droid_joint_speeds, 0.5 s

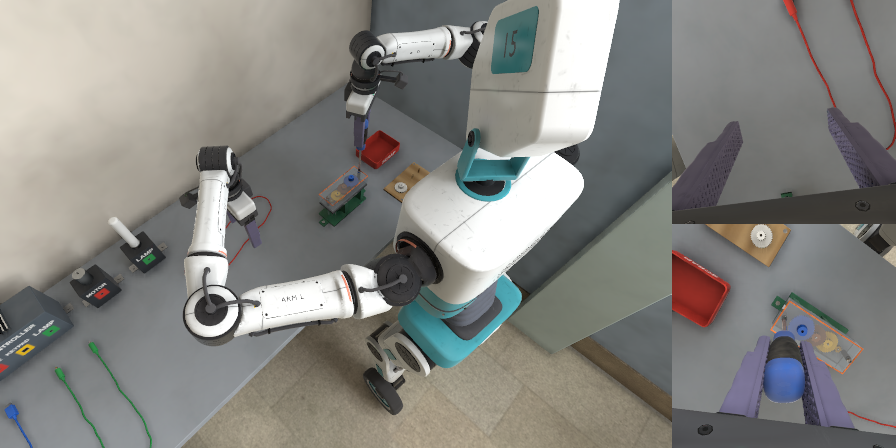R joints 108 15 -84 88 -73 100 -136, 433 -21 255, 1 1 -100, -52 85 0, 29. L joints 115 69 -104 105 -80 96 -51, 426 367 186, 0 0 -100, 100 6 0, 87. Torso joints 385. Base. Camera -112 483 1006, 42 -32 -85, -62 -78 -2

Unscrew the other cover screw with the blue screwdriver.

[0.07, 0.00, -0.05, -0.02, 0.07, -0.03, 0.35, 1.00, 0.00, 0.00, 0.00, 0.00, 0.00, 0.00, 0.00, 0.32, 0.001, 0.000, 0.000, 0.000]
